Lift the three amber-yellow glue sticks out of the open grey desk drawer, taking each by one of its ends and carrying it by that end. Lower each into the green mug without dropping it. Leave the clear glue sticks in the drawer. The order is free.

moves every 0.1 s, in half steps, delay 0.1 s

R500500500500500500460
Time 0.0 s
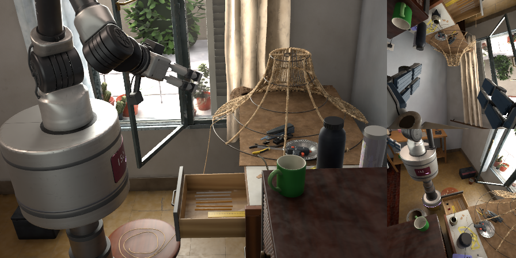C529 R480594498543550575422478559120e415513504

R502510510494494500460
R503526526488486498460
R507544544480478497460
R508556558474470495460
R510562564468466493460
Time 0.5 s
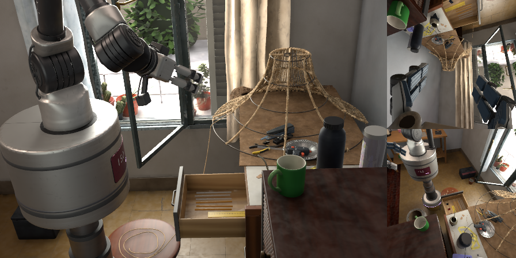C529 R482602506534558574414487550092e417513506

R510568568466462491460
R510572570468460491460
R510574570470460491460
R512574568470460491460
R510574570470460489460
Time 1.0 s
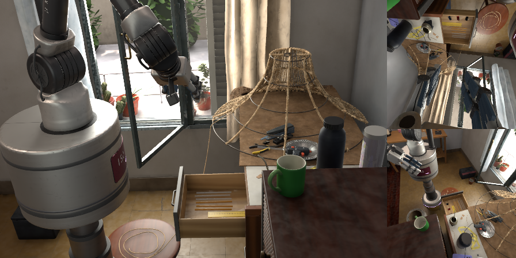C529 R484621524515576564402504518045e425514512

R510576570470458487467
R510580572470458487500
R510580570470458487500
R508580568472458487500
R506582568472458487500
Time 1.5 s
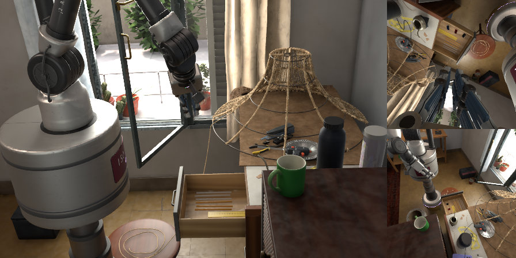C529 R487641542503589545404514478012e437517521

R506586568472458485500
R506588564472460485500
R502590562473460483500
R502590558473458483500
R502592556473458481500
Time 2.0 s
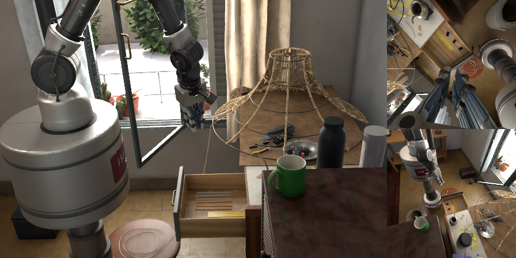C529 R487664558502597523421516441012e452527537

R504592552475460481500
R502592548475460481500
R503594544475460479500
R503598544475458477500
R503596542477460477500
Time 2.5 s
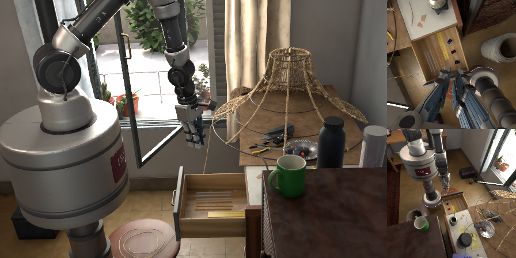C529 R488688570515599503451510414012e462544560

R503598538479458477500
R501598532483460477500
R499592526485464477500
R497582520489468480500
R496572514491472484500
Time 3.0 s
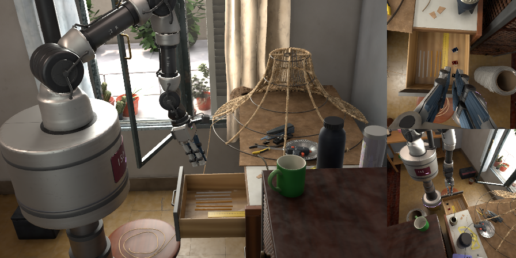C529 R488712578534594496484502401012e465569580

R496550508494482490500
hold
R500504500500498498500
hold
hold
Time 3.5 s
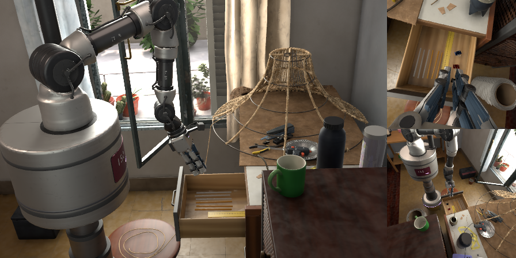C529 R487718579539592497492500400012e465577583

R518520509
R533542519498502502500
R547564526496502502500
R555574532494502500500
R561584534
